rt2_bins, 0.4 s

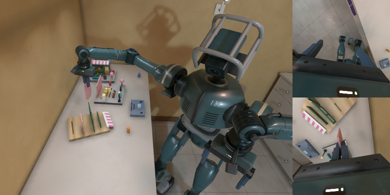R 321 -635 996, -1 0 -100, 56 -83 0, 4. L 360 211 1110, 0 0 -100, 0 -100 0, 110. Base. Camera 777 227 1624, -61 -51 -60, -68 72 7

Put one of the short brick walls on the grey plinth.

0 88 105 137 128 128 69 254 128 128 128 128 128 128 0 128 128 128
